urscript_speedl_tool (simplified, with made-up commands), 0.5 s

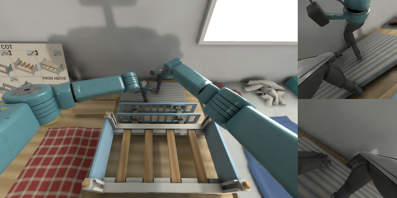R 58 490 550, -20 98 -3, 5 4 100, 96, tips 24 -30 115, 20 86 125, 2 86 125. L -15 490 449, 21 98 -1, -4 -1 -100, 96, tips 21 -1 126, 26 -140 101, 4 -153 102. Base. Head 0 49. Camera 1298, 0 75 66, 100 0 0

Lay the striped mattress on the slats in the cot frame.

right: speedl(in_tool([0.005, -0.001, -0.022, 0.00, 0.00, 0.00]), a=5)
right: rq_move(29)
right: set_thumb([0.000, 0.000, 0.000])
right: set_index([0.005, 0.002, 0.001])
right: set_middle([0.004, -0.001, 0.001])
left: speedl(in_tool([0.005, 0.001, -0.022, 0.00, 0.00, 0.00]), a=5)
left: rq_move(0)
left: set_thumb([-0.020, -0.003, 0.000])
left: set_index([0.000, 0.000, 0.000])
left: set_middle([0.000, 0.000, 0.000])
set_base([0.000, 0.000, 0.000])
set_head([0.00, 0.00])
